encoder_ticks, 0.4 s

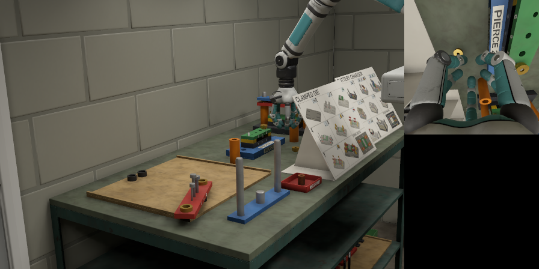R joints 16 54 87 0 38 43, 634 -165 103, 1 -1 -100, 52 -85 1, 37, tips 0 -26 146, 25 -8 146, 15 22 146, -16 21 146, -25 -8 147. Torso joints 863. Base. Camera -247 1588 544, 58 -78 -23, -81 -58 -4
2230,2664,3036,2044,2485,2534,37,0,-26,146,25,-8,146,15,22,146,-16,21,146,-25,-8,147,863,0,0,2048

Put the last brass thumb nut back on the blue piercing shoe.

2234,2685,3100,2041,2401,2108,37,0,-26,146,25,-8,146,15,22,146,-16,21,146,-26,-8,146,863,0,0,2048
